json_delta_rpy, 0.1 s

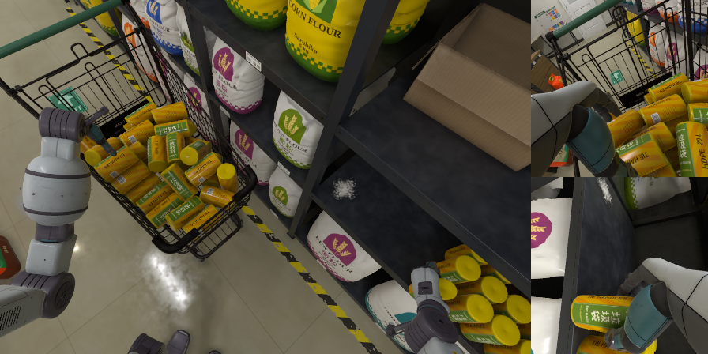R 641 -656 804, 26 -63 -74, 92 39 -1, 51, tips 22 21 153, 30 93 155, 5 91 155. L 592 504 878, 8 -9 -99, -31 -95 7, 96, tips 21 1 153, 30 -116 155, 6 -116 154. Base. Camera 349 -226 1675, 42 19 -89, 44 -90 2

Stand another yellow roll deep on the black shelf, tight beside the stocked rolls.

{"right": {"grip": 0.31}}
